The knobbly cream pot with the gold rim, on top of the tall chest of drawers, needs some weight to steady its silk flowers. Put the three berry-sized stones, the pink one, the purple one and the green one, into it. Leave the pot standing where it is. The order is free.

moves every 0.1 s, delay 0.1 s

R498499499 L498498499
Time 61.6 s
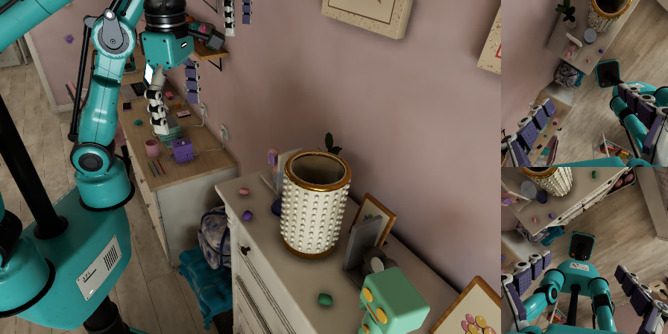C537 R464581390500600500469500405116e369557374 L491564480500600500470500405116e414562464

L498505498500500501500
L498516497499500504488
L498533495
L498550494500500502471
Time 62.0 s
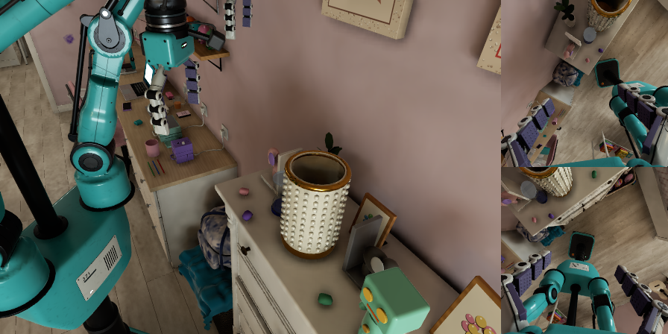C537 R464581390500600500469500405116e369557374 L491567480498600499470499405116e412562463

L498563493500500499500
L497570492501500497471
L497572491
R498498499 L498572491501499497485
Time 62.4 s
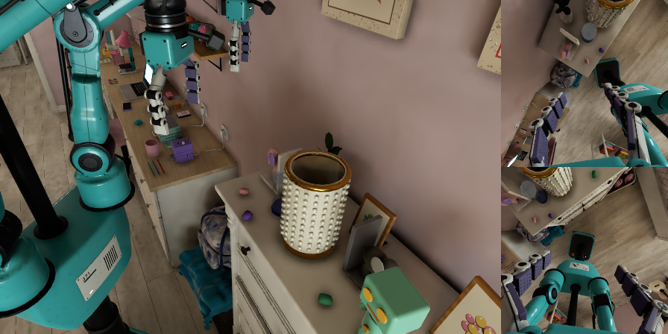C537 R464581390500600500469500405116e369557374 L491587478498600500469499405072e395557459

L499572492
L499572492
L499572492
L498572492
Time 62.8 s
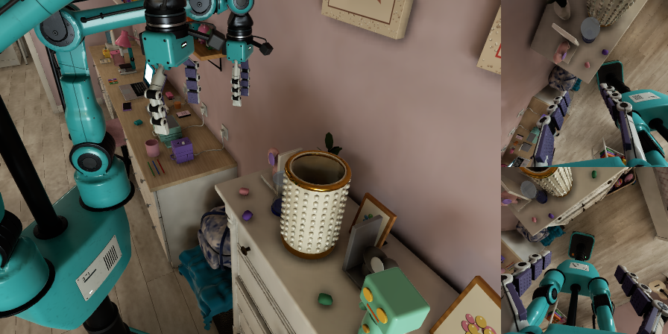C537 R464581390500600500469500405116e369557374 L491611476500600500470500405061e386556457

L498572492
L498572492
L499572492500499500500
L499571492
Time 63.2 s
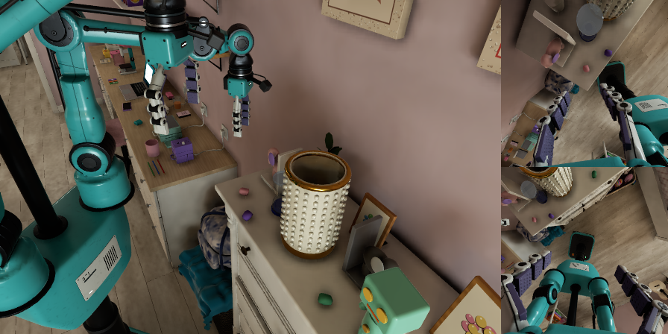C537 R464580390500600500469500405116e369557374 L491632474500600500470500405061e386556457

L499571492
L499571492
L498570493
L498568494
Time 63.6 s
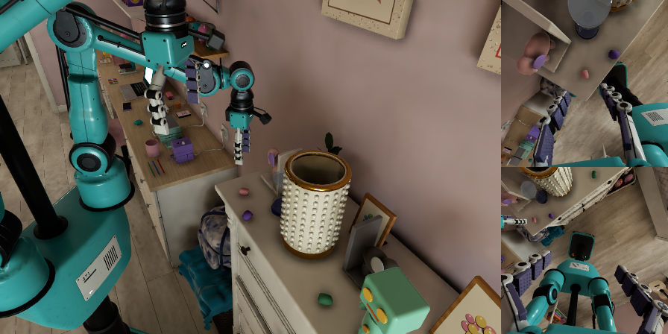C537 R464580390500600500469500405116e369557374 L492659471500600500471500404061e393557458

L498558495
L498544497
L498527498
L498513499
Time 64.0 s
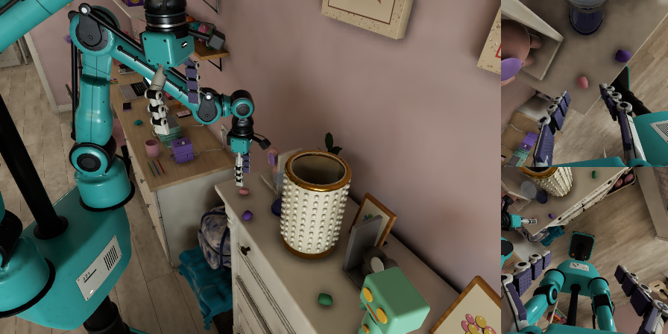C537 R465581390500600500469500405116e369557374 L492678470500600500471500404061e404559459

hold
hold
hold
hold
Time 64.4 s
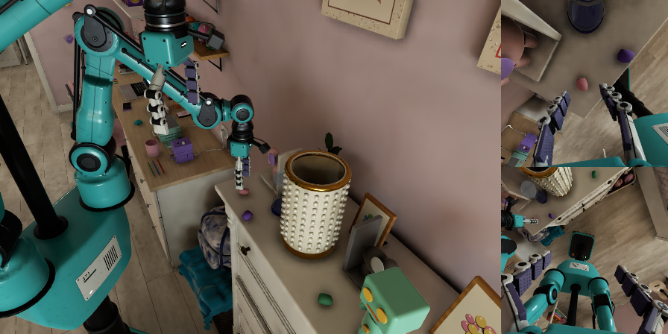C537 R464580390500600500469500405116e369557374 L492680470500600500471500404061e407560460

hold
hold
L497497499
hold
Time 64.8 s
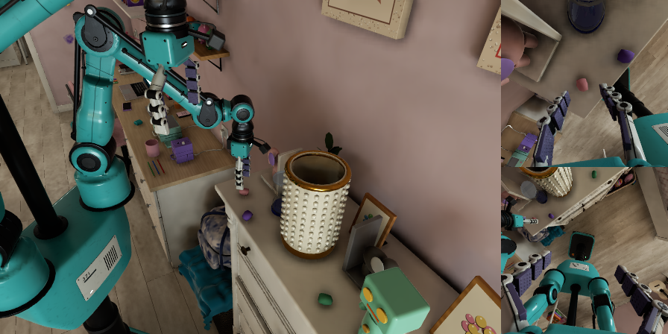C537 R464581390500600500469500405116e369557374 L492680470500600500471500404061e407560460

hold
hold
hold
L499508500
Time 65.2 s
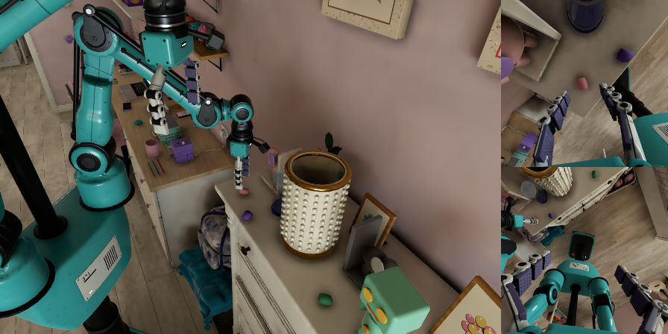C537 R464580390500600500469500405116e369557374 L491680470500600500471500404061e407560460

L500517501
L501525501
L501527501
L500524500499499500500
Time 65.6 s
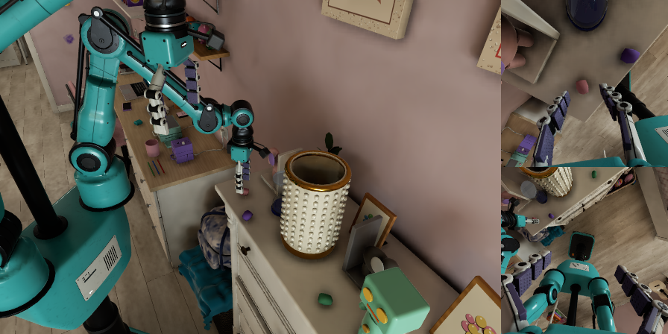C537 R464580390500600500469500405116e369557374 L492686470500600500471500404061e410561460

L498520500
hold
L498505499
L498500499
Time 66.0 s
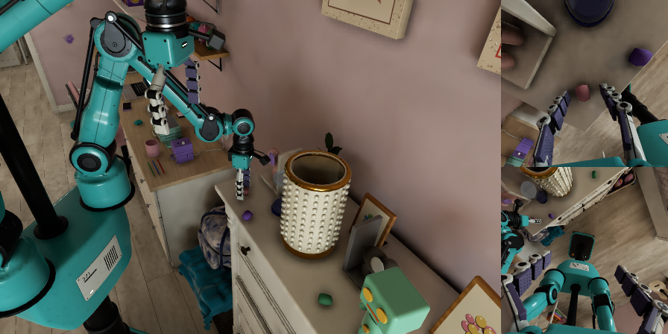C537 R464581390500600500469500405116e369557374 L492692470500600499472499404061e416563461

L499499499500500500460
L499499499501500500460
L499498499501500500460
L498498499500500499460
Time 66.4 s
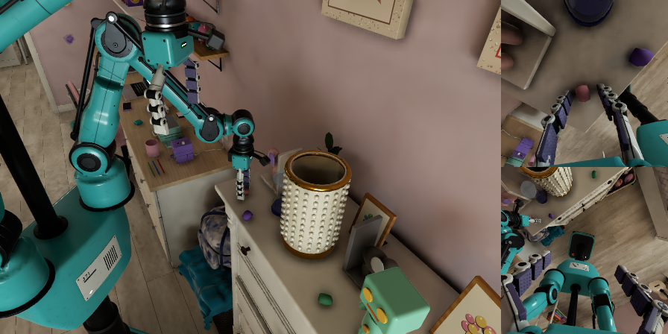C537 R464580390500600500469500405116e369557374 L492693470500600500472500404041e417564461

L498498499500500499472
hold
L498496500
L499487499
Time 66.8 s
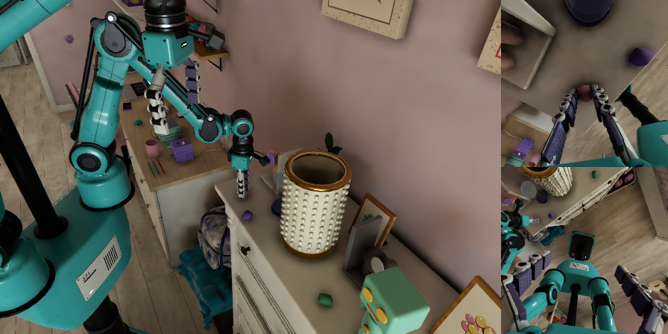C537 R464581390500600500469500405116e369557374 L492693470500600500472500404027e417563461

L499474499
L501456496
L503442494
L507433489
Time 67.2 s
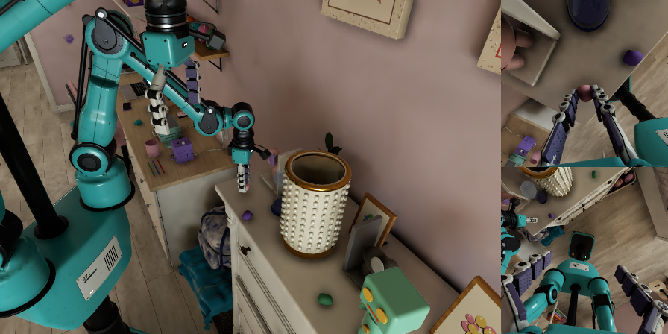C537 R465581390500600500469500405116e369557374 L493684470500600500472500404027e412562460

L511429485
L515428482
L517428480
L519429478
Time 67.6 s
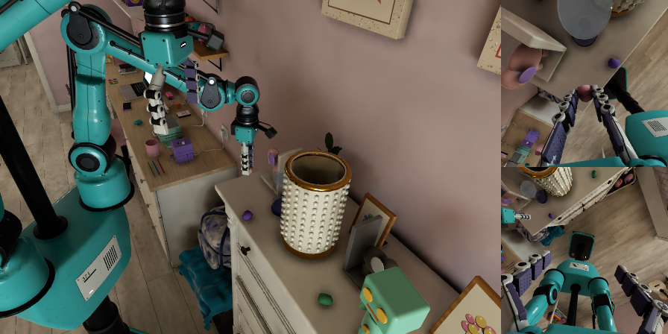C537 R464580390500600500469500405116e369557374 L496665466500600500472500404027e401558458

L520431476
L523433473
L526437469
L531442464
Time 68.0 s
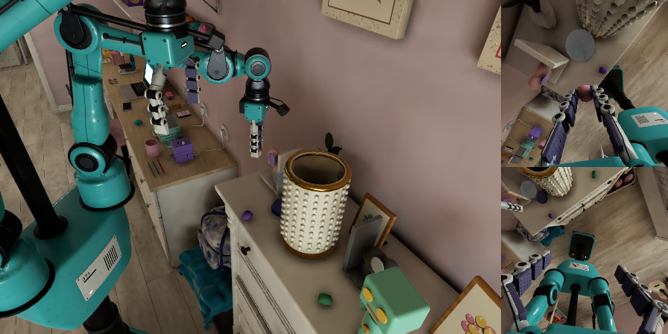C537 R464581390500600500469500405116e369557374 L504641458500600500472500404027e398557457

L536449459
L541457454500499500500
L544465451
L547475448
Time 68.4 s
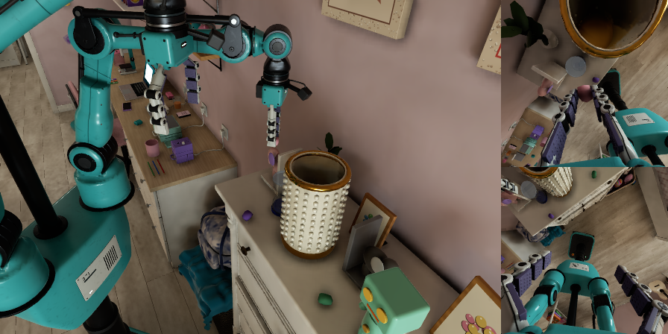C537 R464581390500600500469500405116e369557374 L515625446500600500473500404027e406560455

L548484446499499499500
L547493446
L545499449
L536503458
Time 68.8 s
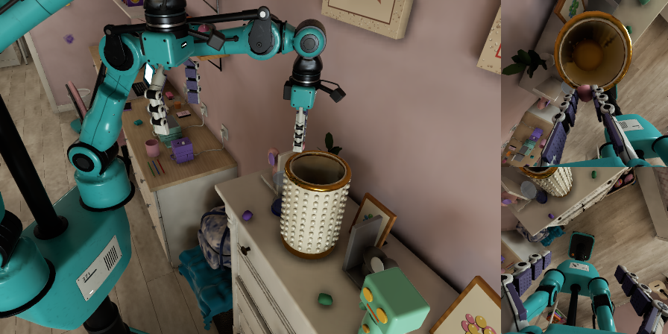C537 R464581390500600500469500405116e369557374 L531620430499600500474500404027e424567449

L527504468
L515503481
hold
hold
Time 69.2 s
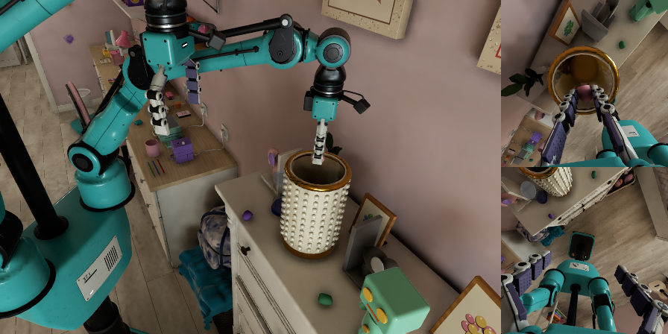C537 R465581389500600500469500405116e369557374 L540622420500600500474500404027e437577444

hold
L498499500500500499500
L499499499
hold
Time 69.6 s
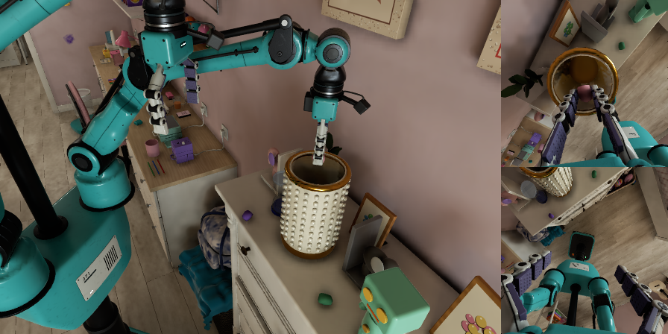C537 R464580390500600500469500405116e369557374 L540622420501600500474500404027e437577444

hold
L498507500
L498518500
L499532500500500501500
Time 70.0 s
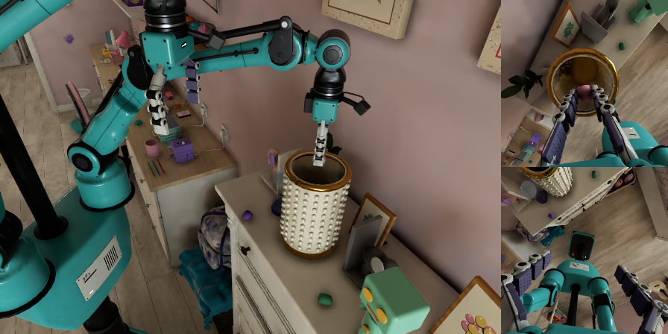C537 R464580390500600500469500405116e369557374 L540623420501600500474500404027e437577444

L500542500
L500549500
L500552500
L499551500
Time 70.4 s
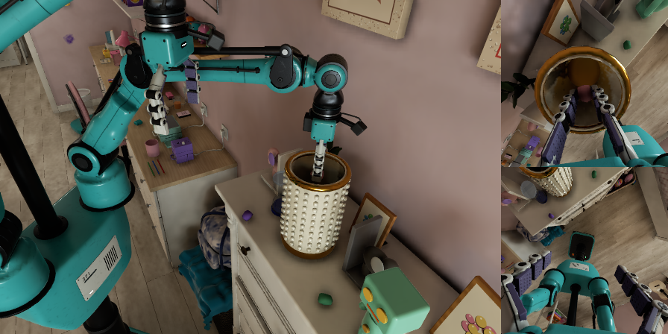C537 R464581390500600500469500405116e369557374 L541637420500600500474500404027e436576444

L499548500
L498539500
L499530499500500500515
L499517499
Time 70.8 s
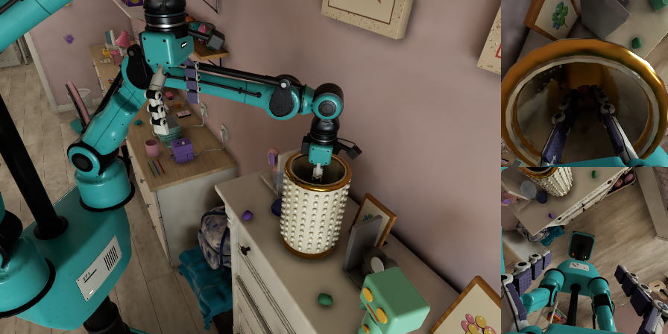C537 R464580390500600500469500405116e369557374 L541653420500600500474500404027e436577444

hold
hold
hold
hold
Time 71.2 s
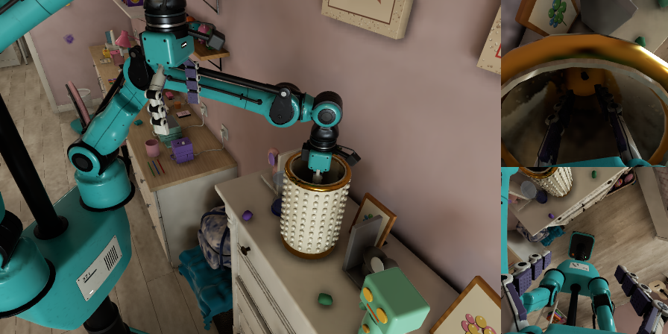C537 R464581390500600500469500405116e369557374 L541656420500600500474500404042e437577444

L498497500
L498487500
L498474500
L498455500
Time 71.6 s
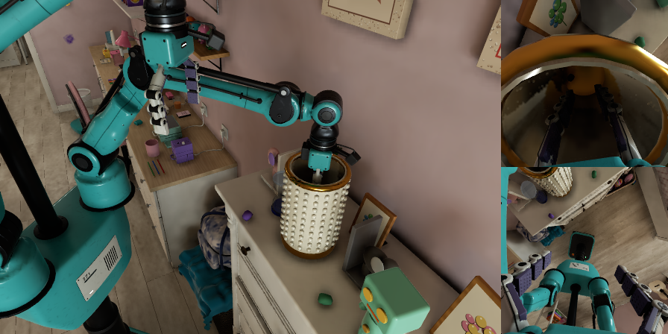C537 R464581390500600500469500405116e369557374 L541655420500600500474500404042e437577444

L498440499
L497430499
L496426500500499499500
L489430502
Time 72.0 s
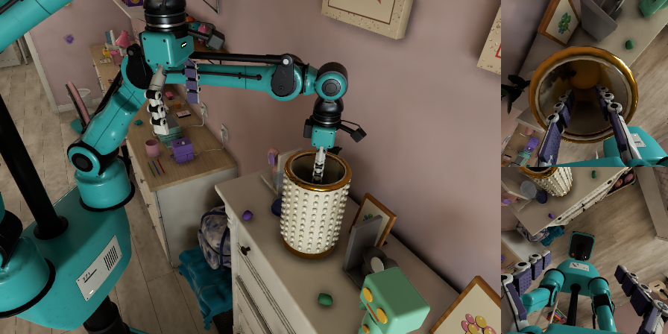C537 R464580390500600500469500405116e369557374 L541637420500600500474500404042e436576444

L478438505500498499503
L461457509
L445478514500498500510
L437502517
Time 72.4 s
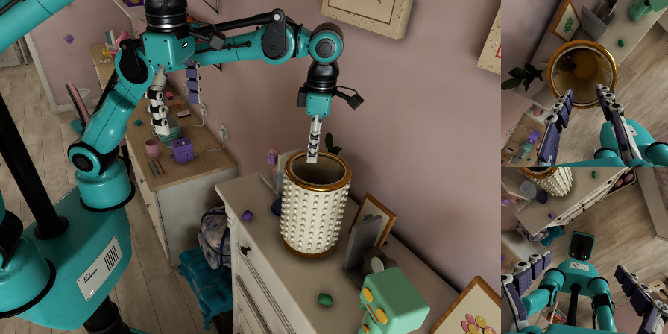C537 R465581390500600500469500405116e369557374 L534619422500600500475500403049e432573445

L435520520500499500506
L443537520501499501500
L451549520501498501500
L461558519
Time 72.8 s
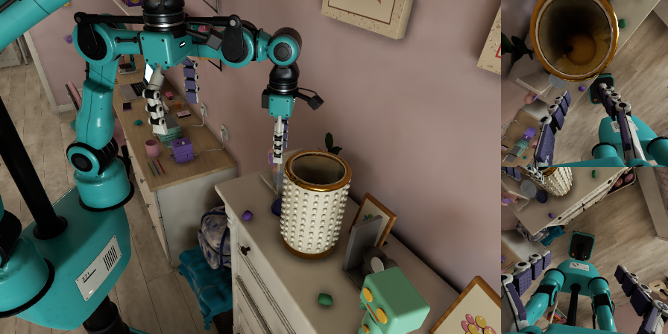C537 R464580390500600500469500405116e369557374 L515625428501600500477500403059e411561450

L467563519500498501500
L470566518
L472566518
L472566518500499500500
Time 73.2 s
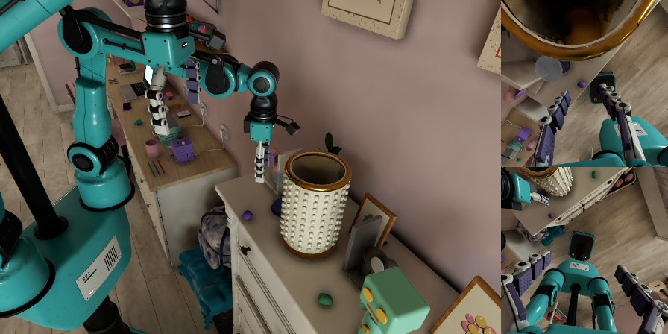C537 R465581390500600500469500405116e369557374 L505646434500600500479500402059e402558453

L474566517
L478566515501498500500
L482562512
L488551507
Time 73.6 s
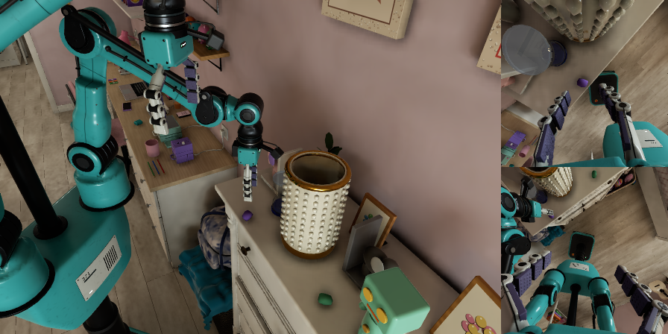C537 R464580390500600500469500405116e369557374 L497668439501600500480500402059e403559453

L493538503500500501500
L496522501
hold
hold
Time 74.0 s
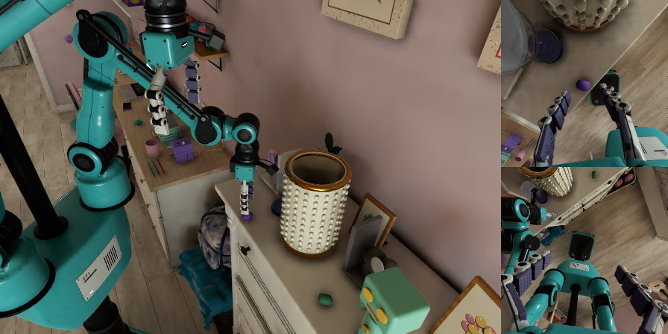C537 R465581390500600500469500405116e369557374 L495681441500600500480500402059e410561453

hold
hold
hold
L498508500
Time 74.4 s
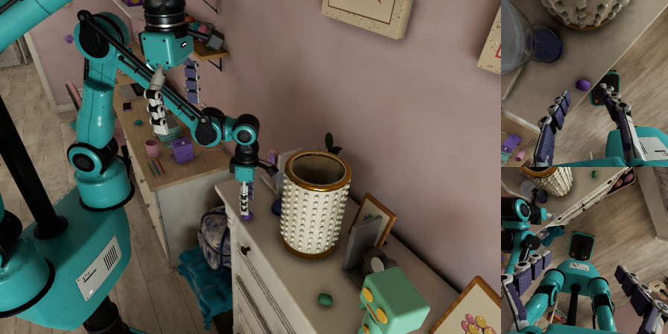C537 R464580390500600500469500405116e369557374 L495681441500600500480500402059e410561452

L498517501
L498525502
L499525501
L499523501
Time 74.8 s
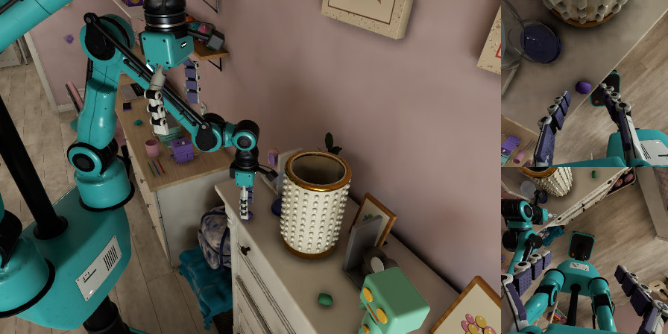C537 R464580390500600500469500405116e369557374 L495687441500600500480500402059e413562452

L499518500
L498512500
hold
hold
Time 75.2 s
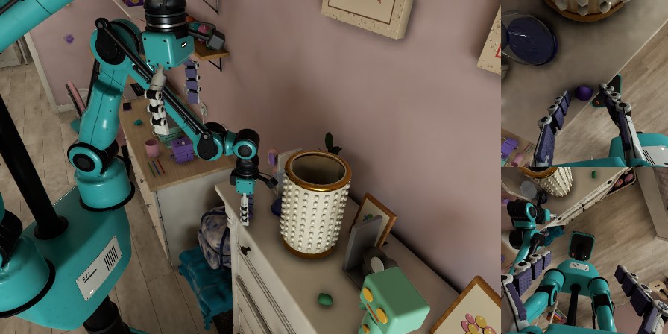C537 R464581390500600500469500405116e369557374 L495693441500600500480500402059e419565451

L498498499500500500460
L499498499500500500460
L499498499500500500460
L499498499500500500460
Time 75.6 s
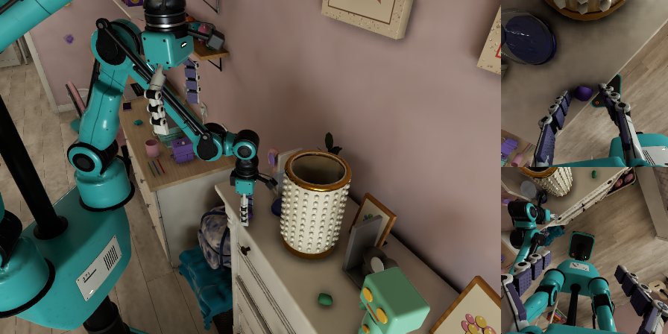C537 R464580390500600500469500405116e369557374 L495693441500600500480500402051e419565451

L499498500500500500460
hold
L498497500
L498487499
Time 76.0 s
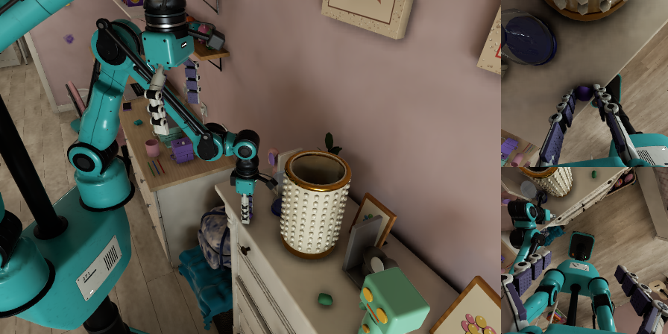C537 R464581390500600500469500405116e369557374 L495693441500600500480500402035e419565451

L498474499
L499454498
L500439498
L501429496
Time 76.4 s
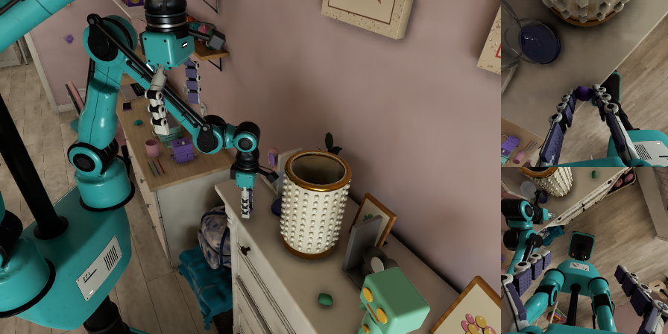C537 R465581390500600500469500405116e369557374 L495687441499600500480500402035e415563452

L502425495
L503423494
L504423493
L508423492
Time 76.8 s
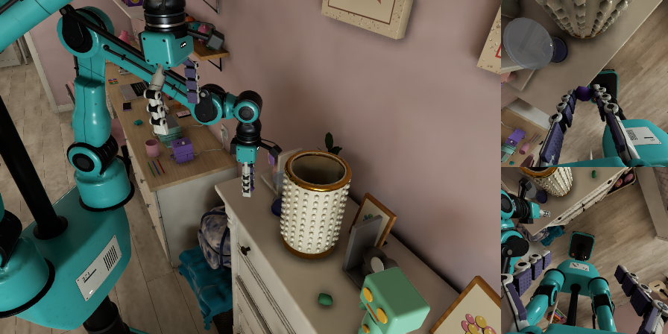C537 R464580390500600500469500405116e369557374 L496661440500600500480500402035e401558454

L512425490500500499500
L520428487
L529433483
L540441479
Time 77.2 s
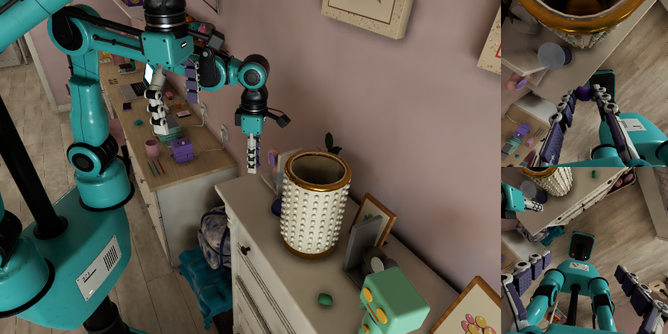C537 R464580390500600500469500405116e369557374 L501638437500600500480500402035e396557454

L550451476
L559465473
L564477471
L565489471
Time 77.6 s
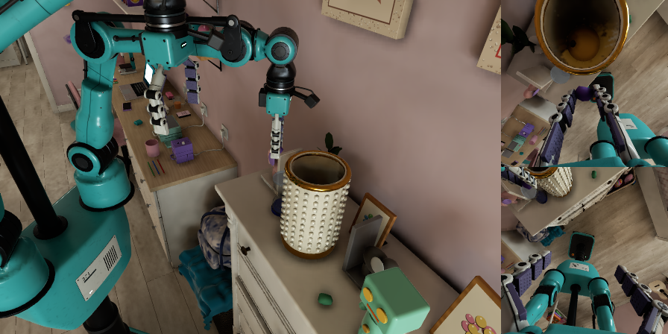C537 R464581390500600500469500405116e369557374 L517623430499600500480500402035e409561451

L562497473
L551502478
L538503483500500498500
L522502490
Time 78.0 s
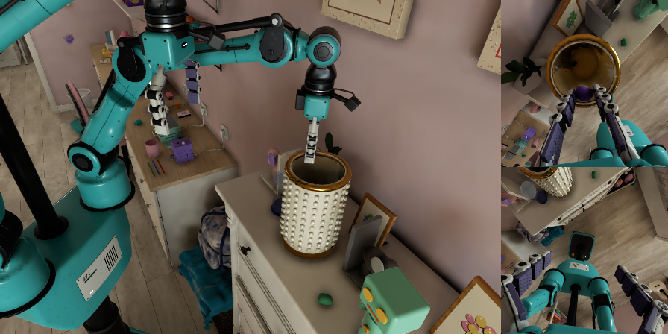C537 R465581390500600500469500405116e369557374 L537622422499600500480500402035e431572445

hold
hold
hold
hold
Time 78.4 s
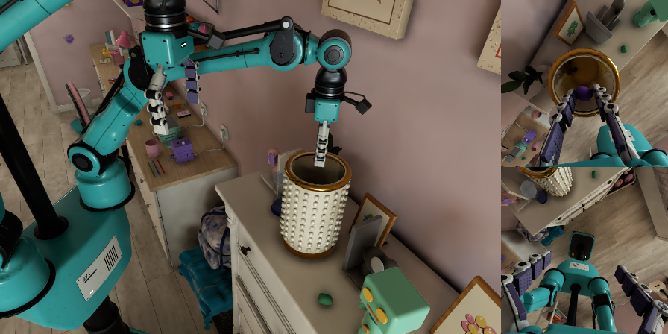C537 R464580390500600500469500405116e369557374 L541623420501600500480500402035e437577444

hold
L499499499
L498500499
L498507499
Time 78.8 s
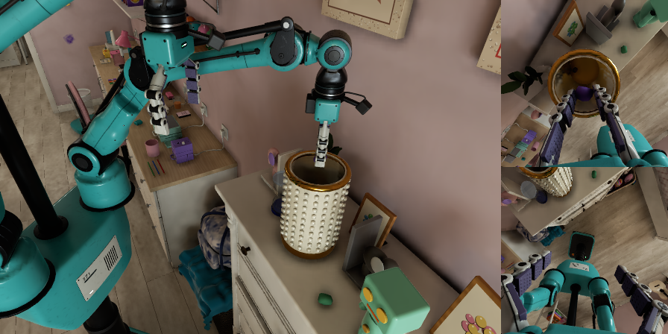C537 R465581390500600500469500405116e369557374 L541623420501600500480500402035e437578443

L498517500
L498531500500500501500
L499541500
L499548499
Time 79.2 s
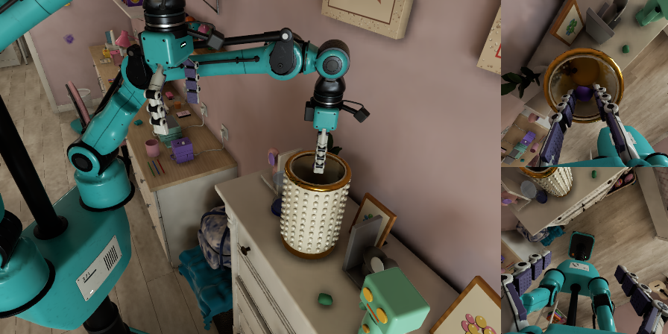C537 R464580390500600500469500405116e369557374 L541629420501600500480500402035e436577444

L499551499
L498550499
L497548500
L498539500
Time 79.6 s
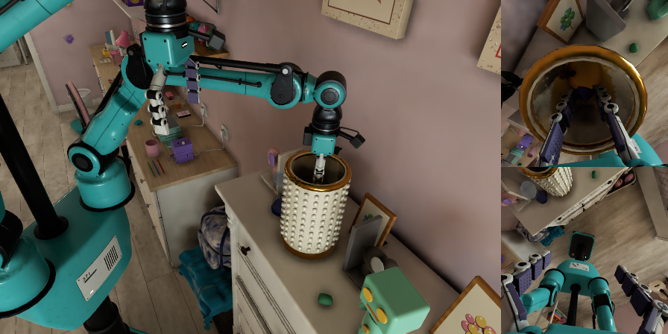C537 R465581390500600500469500405116e369557374 L541646420500600500480500402035e436576444

L498529500500500500515
L499517499
hold
hold
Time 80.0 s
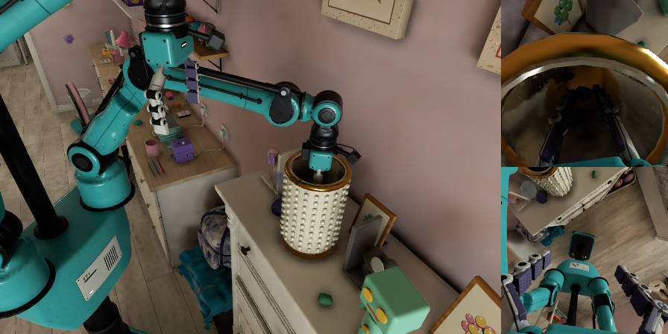C537 R464580390500600500469500405116e369557374 L541656420500600500481500402040e437577444

hold
hold
R499500499 L498496500
R506508497 L498487500
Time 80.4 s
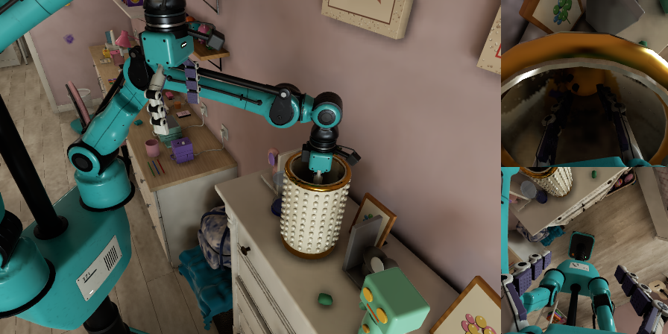C537 R464580390500600500469500405116e369557374 L541656420500600500480500402050e437577444

R514517495500500499490 L498474500
R526531492 L499457500
R536542489500500499475 L499442500
R543550487500500499500 L499432500
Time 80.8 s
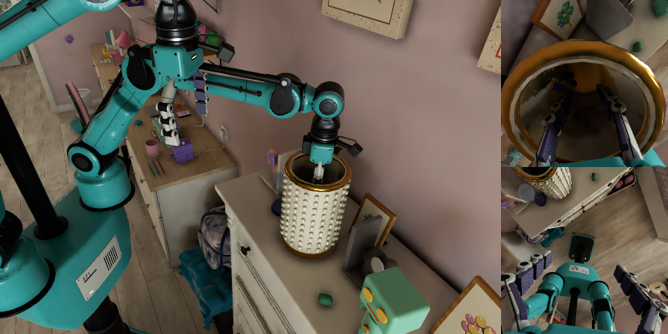C537 R470587388500600500470500405107e370557374 L541648420500600500480500402050e437577444

R547554485499500498480 L497428500
R548555486 L493429504
R547555486499500497484 L486433510500500499521
R547554486 L473447523
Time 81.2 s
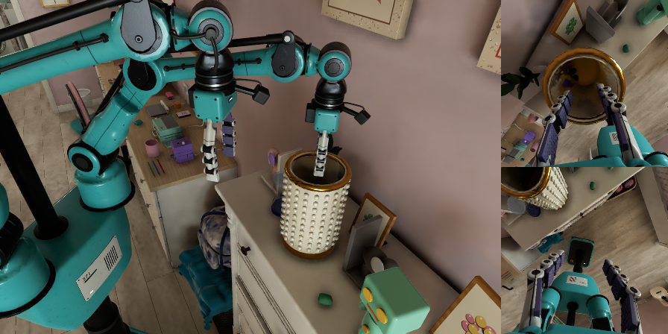C537 R483602385501600500470500405076e378559374 L541629420500600500480500402050e437577444

R546554486499500497495 L460463534500500500540
R546554486 L450477543500500500540
R546555486499501497500 L445486547500500500540
R547555486 L444491549500500500522
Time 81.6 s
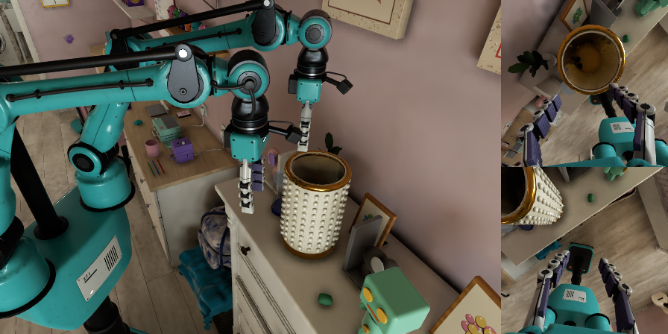C537 R501623380503600499470500405060e389563374 L529615431500600500481500402097e427569448

R548555485499500497500 L445494549
R549555485499500497500 L447495547
R549555485 L450495544
R548555485500500497500 L458495536
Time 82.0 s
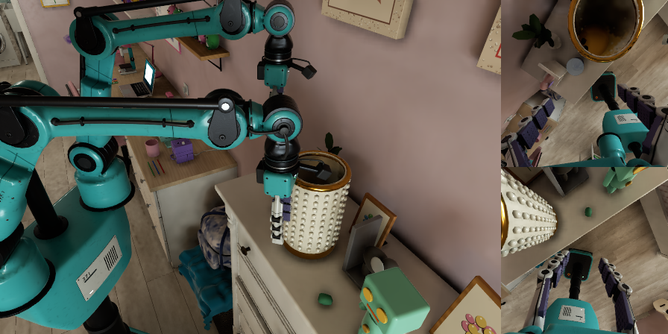C537 R515639376505600498469500405060e403571373 L514613445501600499480500402116e407560454

R547555485500500497500 L468495526
R547555485 L480496515
R547556485499500497500
R542557487
